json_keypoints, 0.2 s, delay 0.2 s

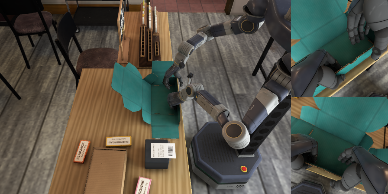R 462 -85 870, -31 26 -91, 93 -11 -35, 60, tips 15 9 124, 21 84 125, 4 84 125, -12 85 122, -27 87 109. L 459 3 822, -24 -26 -94, -95 24 18, 0, tips 15 -34 123, 21 -47 124, 4 -46 124, -12 -43 120, -27 -49 109. Base. Camera 667 824 1843, -2 -65 -76, -100 3 0
{"right": {"points": [499.2, -116.1, 979.9, 424.9, -80.2, 884.0, 499.4, -88.9, 856.4], "thumb": [15.1, 9.4, 124.3], "index": [20.9, 84.3, 125.3], "middle": [4.5, 84.4, 125.1], "ring": [-12.4, 85.2, 121.7], "little": [-27.4, 86.8, 108.7]}, "left": {"points": [488.0, 33.7, 934.7, 449.5, 5.4, 824.2, 468.5, 0.6, 820.6], "thumb": [15.4, -33.8, 122.9], "index": [20.8, -46.7, 124.4], "middle": [4.2, -45.7, 124.3], "ring": [-11.6, -43.3, 120.4], "little": [-27.4, -49.1, 108.8]}, "base": [0.0, 0.0, 0.000]}

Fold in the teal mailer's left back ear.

{"right": {"points": [498.0, -114.8, 939.3, 424.5, -78.4, 842.9, 499.5, -87.7, 815.7], "thumb": [15.3, 9.7, 124.2], "index": [21.1, 84.4, 125.2], "middle": [4.4, 83.7, 125.1], "ring": [-12.4, 85.1, 121.7]}, "left": {"points": [485.8, 33.5, 934.1, 445.0, 5.9, 824.1, 465.8, 0.6, 819.9], "thumb": [15.8, -30.7, 123.2], "index": [21.0, -51.3, 125.6], "middle": [4.7, -48.9, 124.9], "ring": [-11.7, -46.8, 120.3], "little": [-27.4, -52.1, 108.8]}}
